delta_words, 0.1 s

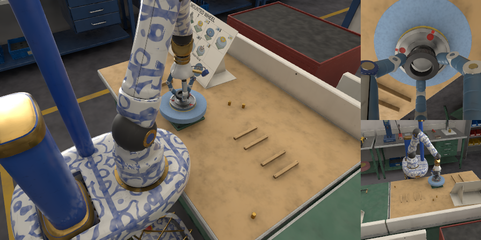R 6 636 807, 0 100 0, -75 0 -66, 52, tips 0 -34 146, 32 18 146, -27 15 146. Base. Camera 759, 0 70 72, 100 0 0

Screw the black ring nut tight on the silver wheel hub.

R down 8 near 1 tipaway 0 close 15t500513496i483491495m516491493 B500500500
